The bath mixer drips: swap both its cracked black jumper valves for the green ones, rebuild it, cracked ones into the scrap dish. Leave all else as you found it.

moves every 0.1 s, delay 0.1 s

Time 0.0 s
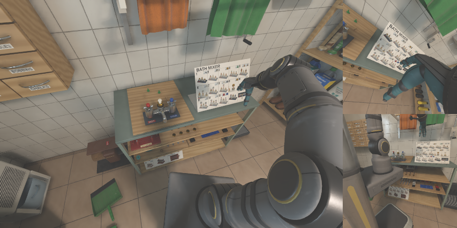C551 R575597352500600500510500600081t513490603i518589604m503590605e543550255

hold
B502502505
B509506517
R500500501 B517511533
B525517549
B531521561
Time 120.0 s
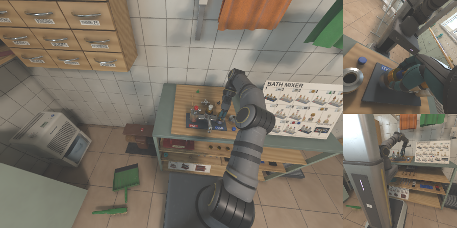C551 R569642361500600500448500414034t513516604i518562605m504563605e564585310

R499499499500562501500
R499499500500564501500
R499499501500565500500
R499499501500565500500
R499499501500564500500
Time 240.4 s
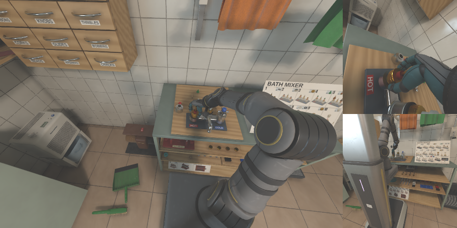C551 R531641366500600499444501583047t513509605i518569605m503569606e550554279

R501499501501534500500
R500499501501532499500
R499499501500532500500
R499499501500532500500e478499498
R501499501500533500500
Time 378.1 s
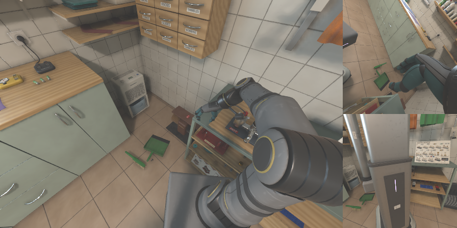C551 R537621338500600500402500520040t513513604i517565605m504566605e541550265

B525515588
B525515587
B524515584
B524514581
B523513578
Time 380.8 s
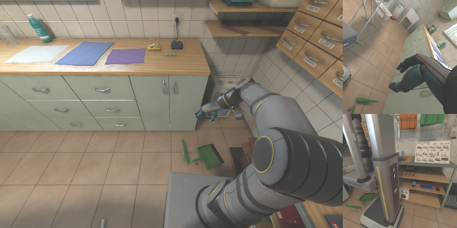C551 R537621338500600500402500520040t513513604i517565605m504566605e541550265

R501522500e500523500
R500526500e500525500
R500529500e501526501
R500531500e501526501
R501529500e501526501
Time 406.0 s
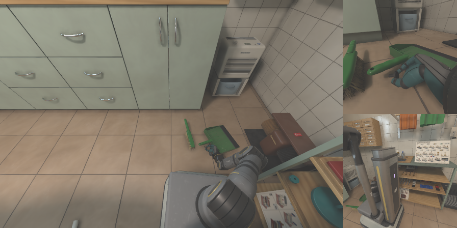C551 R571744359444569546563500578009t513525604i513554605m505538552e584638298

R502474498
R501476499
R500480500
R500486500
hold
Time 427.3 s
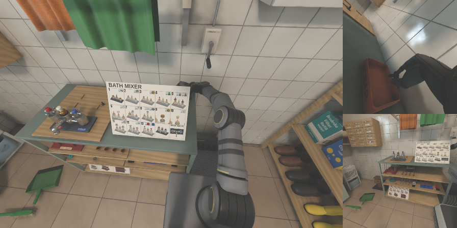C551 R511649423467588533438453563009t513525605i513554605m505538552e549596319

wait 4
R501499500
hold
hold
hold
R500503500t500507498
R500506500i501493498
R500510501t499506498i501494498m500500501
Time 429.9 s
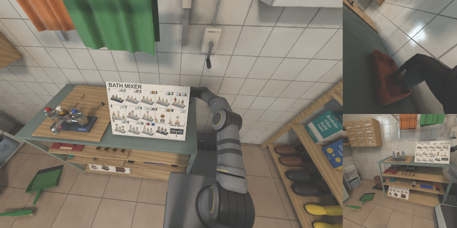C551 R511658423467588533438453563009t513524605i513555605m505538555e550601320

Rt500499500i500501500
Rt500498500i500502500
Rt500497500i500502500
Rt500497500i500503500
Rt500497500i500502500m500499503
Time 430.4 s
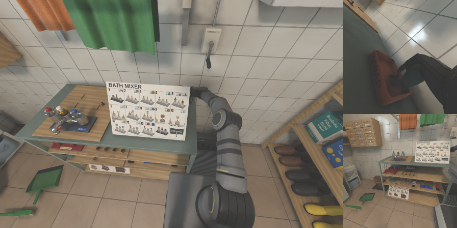C551 R511658423467588533438453563014t512521605i513558605m505538555e550601320

Rm500500505
Rm500500505
Rm500500504
hold
hold
R500493500i500501500m500500501
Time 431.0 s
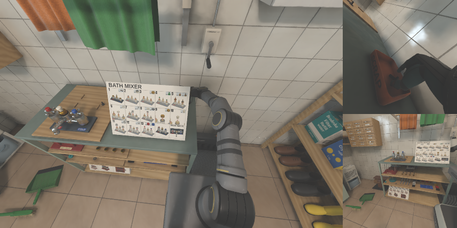C551 R511658423467588533438453563016t512519605i513559605m505537561e550601320

R501485500
R504474499500499499500
R510466498500498498500
R524462495499496496500
R538463492498494494500
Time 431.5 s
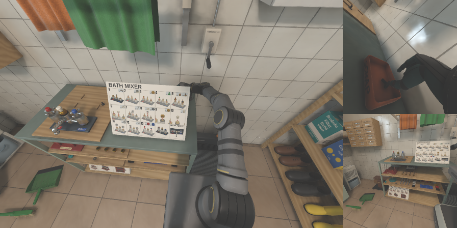C551 R513649423468589533436454562017t512519605i513560605m505537562e550597319

R550467488498492493500
R554471484497492493500
R556474480497492493500
R556476476497492493500
R555478471497492493500
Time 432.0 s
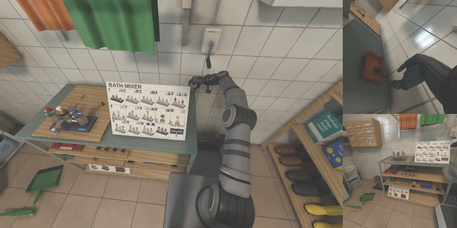C551 R535635416474593526425464556017t512519605i513560605m505537562e555591316

R552479466497491493500e515483487
R547480460497491493500e512477483
R541481454496491493500e510471478
R533482448496491493500
R524484443496491494500
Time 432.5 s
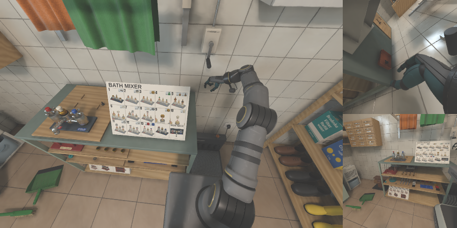C551 R556626399482596519415475547017t512519605i513560605m505537562e562582309

R513486439496491494500
R502488437495491494500
R490490437495491494500
R482492438495491494500
R473494440495490494500
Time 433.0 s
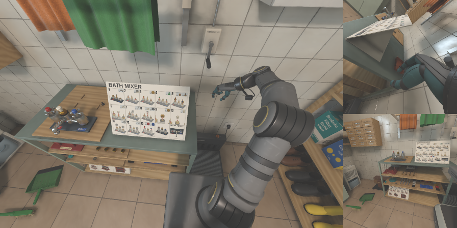C551 R559621372489599512408485537017t512519605i513560605m505537562e560563292

R468496443495490494500
R463498446495490495500
R462500450495491495500
R463502457495492496500
R467504465495493496500
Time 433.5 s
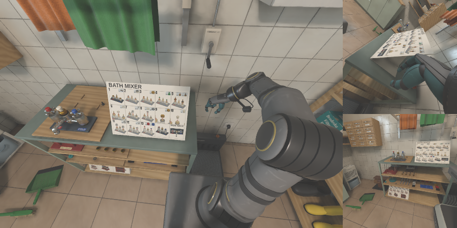C551 R545619347497600505403496524017t512519605i513560605m505537562e547552273

R475506476496495498500
R483506484497496498500
R491505492
hold
hold
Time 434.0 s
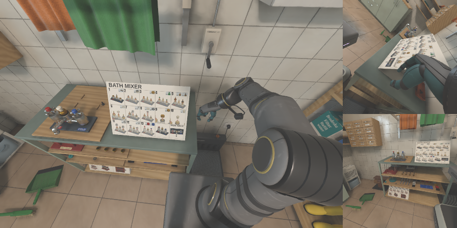C551 R536622338500600500402500518017t512519605i513560605m505537562e541550265

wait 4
R501500502
hold
hold
R500500500
hold
hold
B500501500
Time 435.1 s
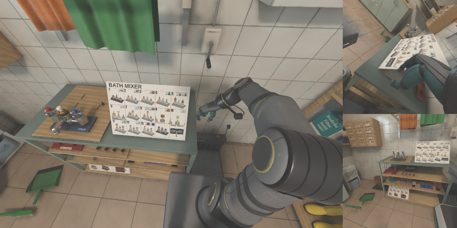C551 R536622338500600500402500518017t512519605i513560605m505537562e541550266

B499506500
B498513500
B497521500
B497528500
B496535500
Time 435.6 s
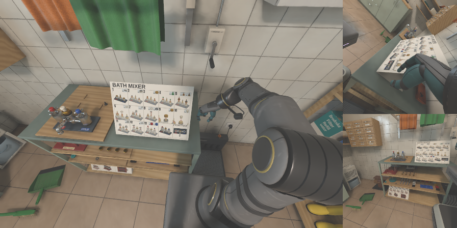C551 R535622338500600500402500518017t512519605i513560605m505537562e543550266

B495541500
B494547500
B493552501
B492557501
B492562500
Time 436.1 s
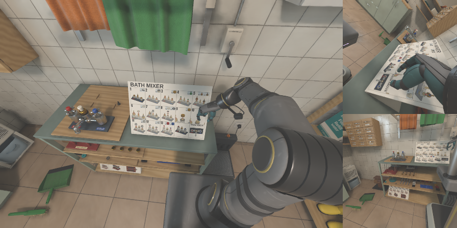C551 R536622338500600500402500518017t512519605i513560605m505537562e544550266

B491566500
B491570500
B491572500
B491574500
B490575501
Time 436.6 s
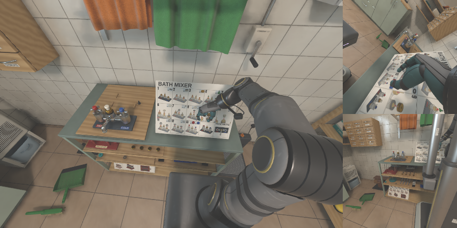C551 R536622338500600500402500518017t512519605i513560605m505537562e545550266

B490576501
B490575500
B490574500
B490573500
B491570501
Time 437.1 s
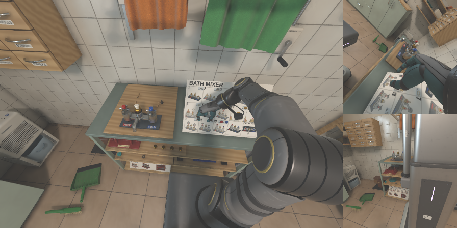C551 R536622338500600500402500518017t512519605i513560605m505537562e545550266

B491567501
B492563500
B492559500
B493554500
B494549500
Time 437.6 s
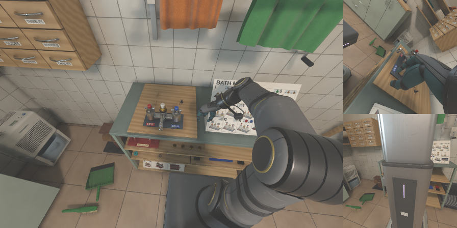C551 R536622338500600500402500518017t512519605i513560605m505537562e545550266

B495543500
B495537500
B496530500
B497523500
B498516501
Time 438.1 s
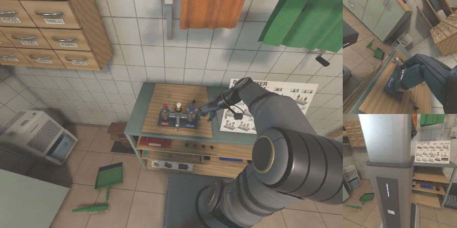C550 R536622338500600500402500518017t512519605i513560605m505537562e543550266

B499509500
hold
hold
hold
hold
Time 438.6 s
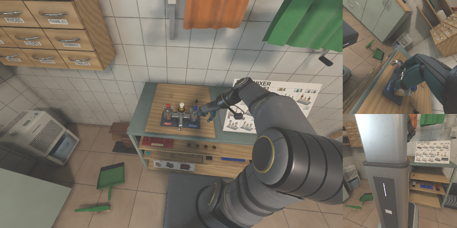C551 R536622338500600500402500518017t512519605i513560605m505537562e541550266

Rt500499500
Rt500496500i500504501m500500504
Rt500488501i501514501m499504519
Rt500478500i501521500m498523537
Rt501476498i505523498m498543537
Rt501482497m499544522
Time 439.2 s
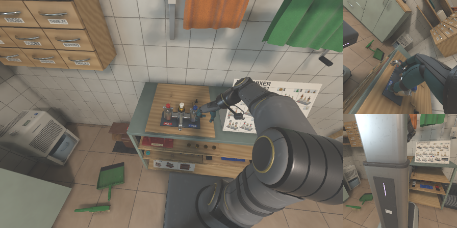C551 R536622338500600500402500518047t512503606i514578606m503548592e541550266

Rm500532506
Rm500516500
hold
hold
hold
hold
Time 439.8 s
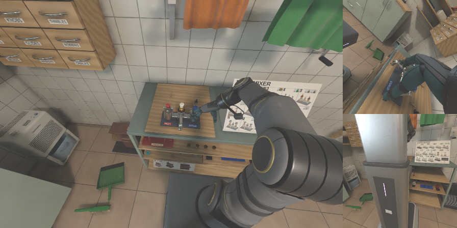C551 R536622338500600500402500518081t513490603i518589604m503589605e541550266

hold
R501496505500503500500t500510502i500496501m500496500
R501493512500506500500t500515502i500490501m500490500
R502492526500511500500t500516501i500487501m500488500
R503494538500515500500t500512500i500489500m500488500
R505499552500520500500t499510500i500490500m500488500
R505503560500523500500t499512500i500490500m500488500
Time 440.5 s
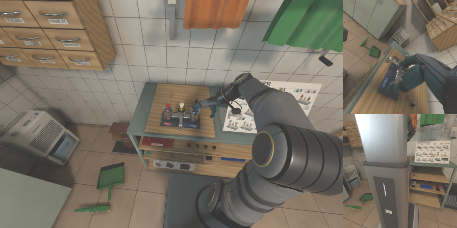C551 R536619346500600500404501529057t513506605i518575606m503577605e543551269

R506508565501525500500t500507500i500490500m500488500
R505512566501526500500t500505500i500496500m500495500
R506515566501526500500t500503500i500495500m500495500
R505519565501526500500t500503499i500497499m500499499
R505523563502526500500t500501500i500497500m500498500
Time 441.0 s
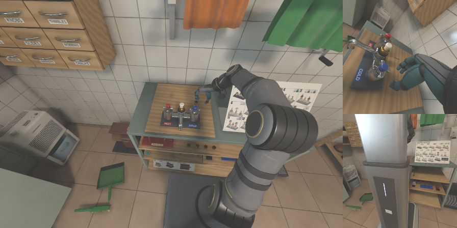C551 R539623374500600499422501562034t512517605i518564606m503563605e549557286

R505527561502527500500t500502500i500497500
R505533556502527500500t500504499i500496499m500498500
R504539550501526500500t500499500i500500499m500499500
R503542538501523500500t500498500i500501500
R502540526501519499500
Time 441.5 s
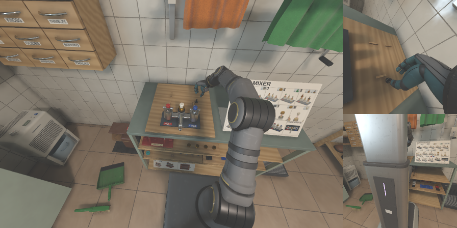C551 R541636400500600499452501588027t513520604i518559605m503561605e548569303

R502533514501513499500t500499500
R502523506501508499500
R502513502501504500500
hold
hold
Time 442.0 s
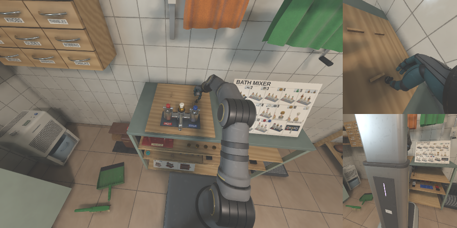C551 R541649407500600499470501595030t512518604i518560605m503561605e545576310

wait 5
R500500499
hold
hold
hold
R500504499t500502500i500498500m500497500
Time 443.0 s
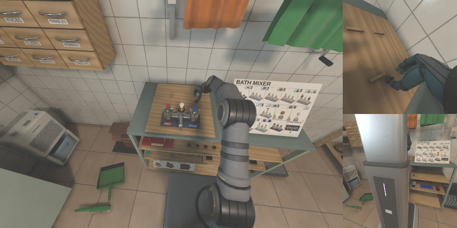C551 R541650407500600500471500596030t512518604i518560605m503561605e545576309

R500509499t500505500i500495500m500495500
R500513499m500495500
R500514500t500504500i500495500m500495500
R500512500t500504500i500495500m500495500
R500509500i500495500m500495500
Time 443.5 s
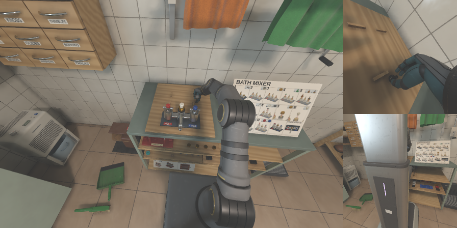C551 R541654407500600500471500596019t513523604i518555605m503554605e545577310

Rt500504500i500495500m500495500
Rt500504500i500495500m500495500
Rt500504500i500495500m500495500
Rt500504500i500495500m500495500
Rt500504500i500494500m500495500
